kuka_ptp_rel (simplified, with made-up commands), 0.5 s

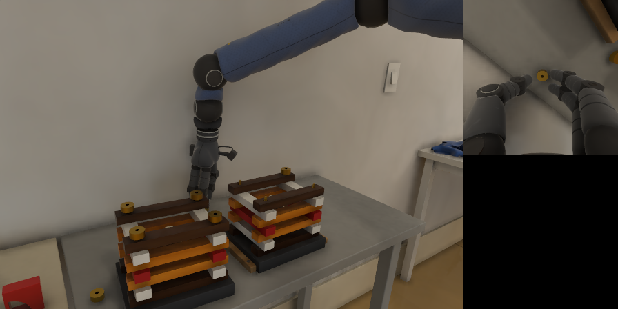R joints 104 29 -125 86 -62 11 33, 887 -223 46, 6 -1 -100, -40 91 -3, 31, tips 0 -27 177, 15 26 178, -15 26 178. Torso joints 631. Base. Camera 261 379 456, 63 -72 -31, -75 -66 2

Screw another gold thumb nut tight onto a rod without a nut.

PTP_REL {A1 -1.78, A2 -0.26, A3 -0.05, A4 -0.82, A5 0.93, A6 -1.07, A7 -0.27}
GRIP(13.8)
SET_thumb({thumb_x 0.0, thumb_y 8.0, thumb_z 0.0})
SET_index({index_x 0.0, index_y -9.5, index_z 0.0})
SET_middle({middle_x 0.0, middle_y -10.0, middle_z 0.1})
